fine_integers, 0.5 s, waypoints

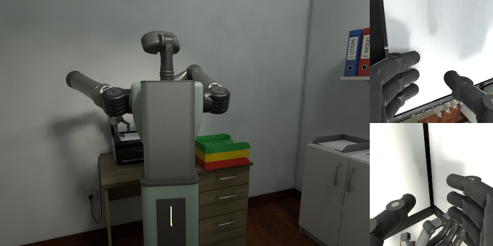R 614 154 283, 80 24 -56, -53 -16 -83, 37, tips 0 -28 145, 23 27 146, 0 27 146, -23 27 146. L 632 292 200, 13 -48 -87, 24 -83 50, 29, tips 0 25 145, 23 -22 147, 0 -22 147, -23 -22 147. Base. Camera -1014 24 582, 98 -9 -19, -9 -100 -1
61404,15434,28321,-18088,13449,-7171,3737,0,-2848,14478,2303,2661,14638,0,2659,14626,-2303,2722,14649,63168,29211,19976,25992,3655,866,2933,0,2463,14495,2303,-2241,14681,0,-2241,14681,-2303,-2241,14681,0,0,0

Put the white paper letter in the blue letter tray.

53354,14297,20855,-18448,13828,-6885,3773,0,-2821,14455,2303,2713,14713,0,2640,14627,-2303,2735,14643,63128,29119,19498,25963,3648,909,2983,0,2513,14461,2303,-2274,14690,0,-2274,14690,-2303,-2273,14690,15,15,2
